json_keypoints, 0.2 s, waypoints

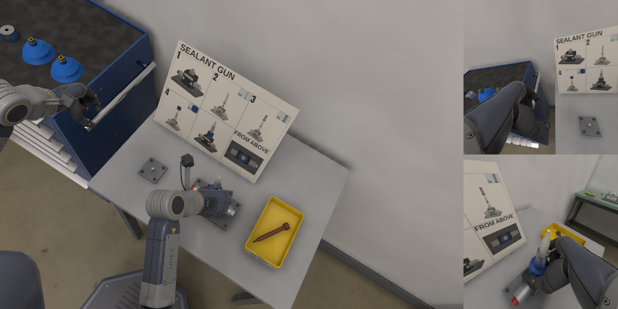R 476 -36 115, 43 19 -88, 41 -91 0, 24, tips 17 19 124, 20 72 125, 6 44 63, -10 43 56, -22 42 51. L 434 326 240, 15 -31 -94, -91 -42 -1, 21, tips 15 -22 124, 15 -73 125, 6 -43 74, -10 -40 66, -21 -39 59. Base. Camera 174 -118 959, 45 11 -88, 50 -85 15
{"right": {"points": [424.6, -59.1, 221.0, 466.8, -15.8, 115.0, 484.8, -56.1, 114.9], "thumb": [17.3, 19.3, 124.3], "index": [19.7, 72.3, 125.5], "middle": [6.2, 44.5, 62.9], "ring": [-10.0, 43.2, 55.8], "little": [-21.8, 41.6, 51.2]}, "left": {"points": [416.4, 363.3, 352.4, 415.7, 317.0, 239.8, 453.1, 334.2, 240.0], "thumb": [14.7, -21.6, 124.3], "index": [15.1, -72.6, 125.4], "middle": [6.2, -42.9, 73.6], "ring": [-9.9, -40.5, 65.8], "little": [-21.4, -39.1, 59.4]}, "base": [0.0, 0.0, 0.000]}

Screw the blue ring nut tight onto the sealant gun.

{"right": {"points": [422.5, -51.8, 222.5, 472.5, -22.4, 116.4, 480.3, -50.0, 116.4], "thumb": [23.1, 50.6, 115.2], "index": [19.9, 41.6, 114.3], "middle": [6.2, 44.6, 62.9], "ring": [-10.2, 43.5, 55.5], "little": [-21.4, 41.6, 51.2]}, "left": {"points": [416.7, 363.6, 352.2, 415.9, 317.3, 239.6, 453.4, 334.4, 239.8], "thumb": [14.9, -21.7, 124.2], "index": [15.0, -71.7, 125.3], "middle": [6.4, -43.1, 73.5], "ring": [-9.9, -40.5, 65.9], "little": [-20.7, -38.9, 58.6]}, "base": [0.1, 0.1, 0.000]}
